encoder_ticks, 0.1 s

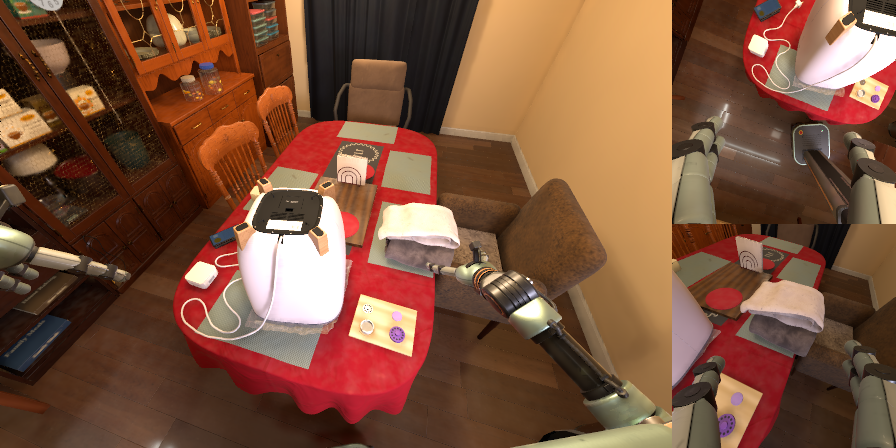R joints -16 43 117 13 -49 115, 523 -406 333, 78 -12 -62, -3 -99 16, 126, tips 0 -75 146, 12 74 147, -12 74 147. L joints 20 92 129 98 -90 125, 403 364 591, 25 -7 -97, -10 -99 5, 126, tips 0 75 145, 12 -74 147, -12 -74 147. Torso joints 926. Base. Camera 132 -11 930, 70 -9 -71, -13 -99 0
1861,2536,3375,2192,1495,3356,126,0,-75,146,12,74,147,-12,74,147,2271,3092,3520,3163,1021,3467,126,0,75,145,12,-74,147,-12,-74,147,926,0,0,2048

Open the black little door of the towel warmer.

1964,2421,3351,2087,1366,3335,126,0,-75,146,12,74,147,-12,74,147,2261,3114,3520,3174,1042,3463,126,0,75,145,12,-74,147,-12,-74,147,926,0,0,2048
